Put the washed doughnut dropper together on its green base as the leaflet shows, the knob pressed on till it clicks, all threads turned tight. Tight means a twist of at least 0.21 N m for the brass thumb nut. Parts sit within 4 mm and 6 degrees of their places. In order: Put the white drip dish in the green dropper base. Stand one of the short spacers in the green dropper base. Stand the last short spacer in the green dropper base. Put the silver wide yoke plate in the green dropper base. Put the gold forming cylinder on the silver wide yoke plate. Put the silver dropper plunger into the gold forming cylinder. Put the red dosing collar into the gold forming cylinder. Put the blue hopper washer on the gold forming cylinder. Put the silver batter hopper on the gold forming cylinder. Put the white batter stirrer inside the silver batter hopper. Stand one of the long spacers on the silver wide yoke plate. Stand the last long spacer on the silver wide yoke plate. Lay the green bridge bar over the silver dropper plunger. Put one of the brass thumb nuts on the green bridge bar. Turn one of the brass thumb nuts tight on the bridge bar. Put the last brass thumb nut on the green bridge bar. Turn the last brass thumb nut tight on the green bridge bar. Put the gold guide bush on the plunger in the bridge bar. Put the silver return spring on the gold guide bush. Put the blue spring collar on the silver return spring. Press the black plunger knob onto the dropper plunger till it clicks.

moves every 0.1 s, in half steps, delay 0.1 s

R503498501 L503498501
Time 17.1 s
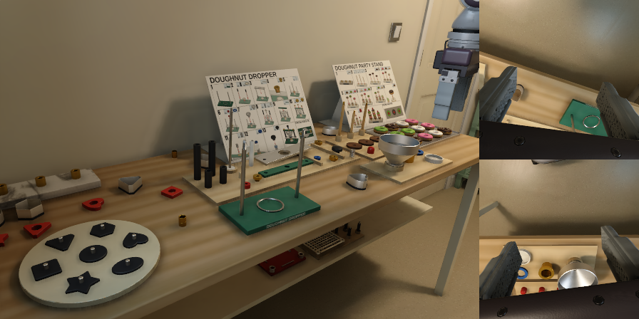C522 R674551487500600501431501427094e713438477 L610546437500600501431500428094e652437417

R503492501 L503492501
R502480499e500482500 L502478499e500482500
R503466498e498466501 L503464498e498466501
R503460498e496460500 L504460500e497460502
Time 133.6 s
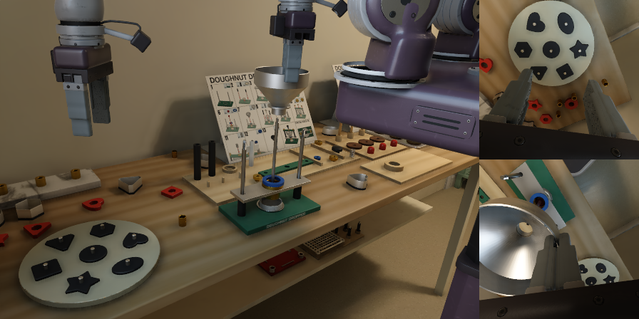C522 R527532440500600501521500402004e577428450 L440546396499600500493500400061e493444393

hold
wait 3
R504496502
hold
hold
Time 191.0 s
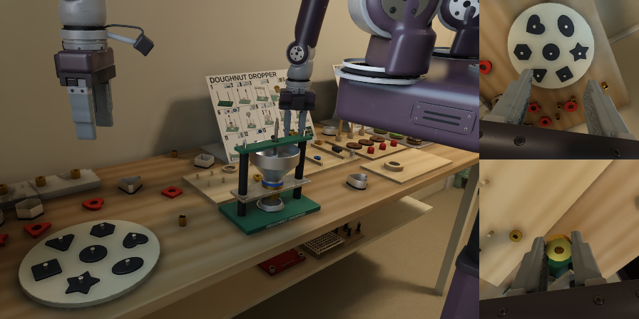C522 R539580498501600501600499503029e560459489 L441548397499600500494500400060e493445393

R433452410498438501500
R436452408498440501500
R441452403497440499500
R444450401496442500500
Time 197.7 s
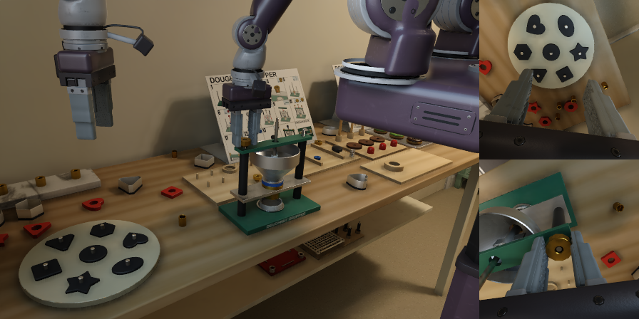C522 R505567442500600501405500468029e550458448 L441548397499600500494500400060e494445393

R503498498498610501500
R503498498500610500500
R503498498500610500500
R503498498498610501500
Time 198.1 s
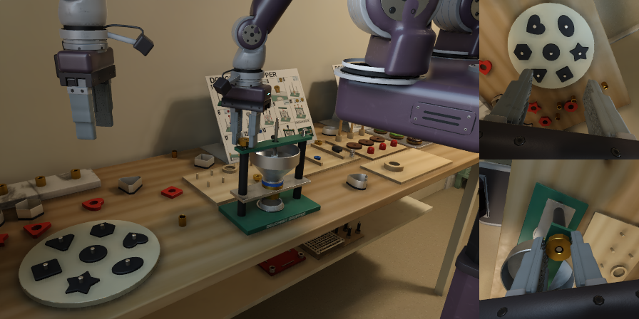C522 R505567442500600501413500549029e550459448 L441548397499600500494500400060e494445393

R503498498498602501510
R503498498500564500508
hold
R502498499500504500500
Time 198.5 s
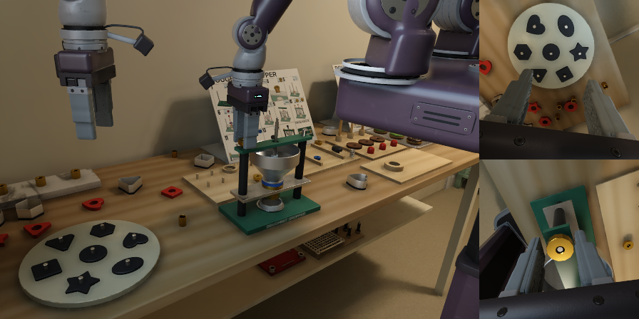C522 R505567442500600501455499589037e550459448 L441548397499600500494500400060e494445393

R503498501500494500500
R503498501500454500500
R503498501500412500500
R503500501500394500500
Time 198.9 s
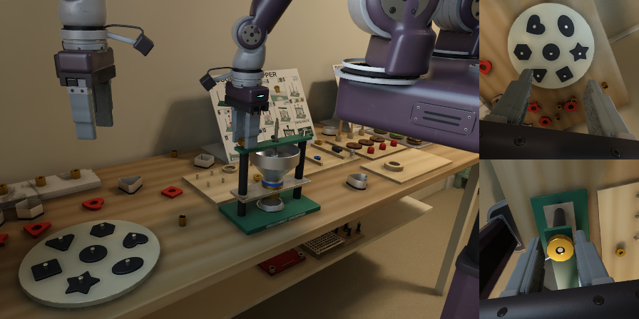C522 R504567442500600501435500576037e550459448 L441548397499600500494500400060e494445393

R504500500500390500500
R504498500498390501500
R503498501498390501500
R503498501500392500500
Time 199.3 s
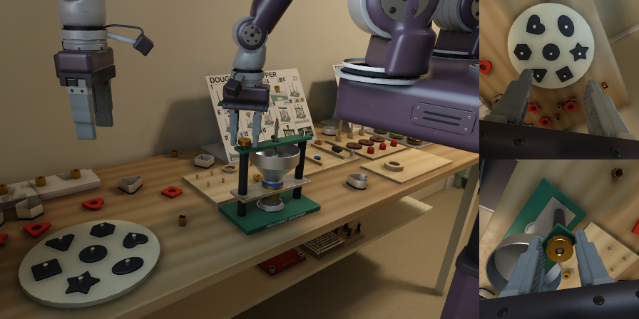C522 R505567442500600500400500503037e550459448 L441548397499600500494500400060e494445393

R503498501500392500500
R503498501500390500500
R503498501500390500500
R504498500500392500500
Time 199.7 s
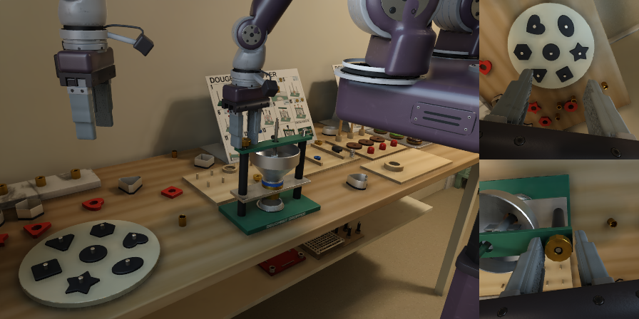C522 R504567442500600500431500428037e550459448 L441548397499600500494500400060e494445393

R504498500501392502500
R503498501501392502500
R503498501500392500500
R503498501500390500500
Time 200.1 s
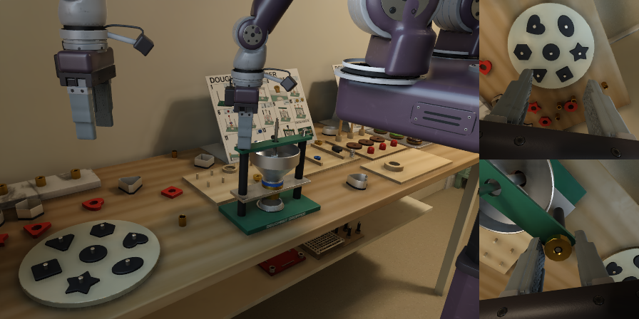C522 R505567442500600501506501400037e550459448 L441548397499600500494500400060e494445393

R502498499500390500500
R502498499500392500500
R503498501500392500500
R505498501501390502500
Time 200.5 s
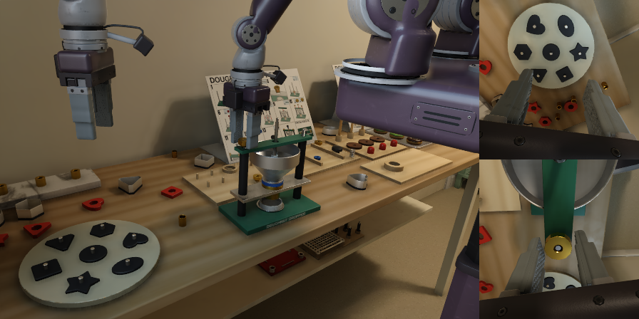C522 R504567442500600500578500437037e550459448 L441548397499600500494500400060e494445393

R504498500501390502500
R503498501500392500500
R503498501500392500500
R503498501501392502500
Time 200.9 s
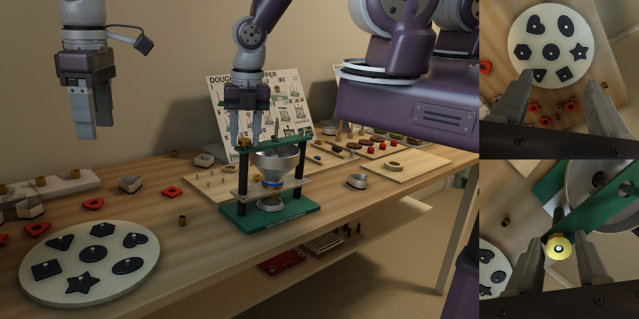C522 R505567442500600500599499516037e550459448 L441548397499600500494500400060e494445393

R502498499501392502500
R502498499500390500500
R503498501500398500500
R503498501500438500500
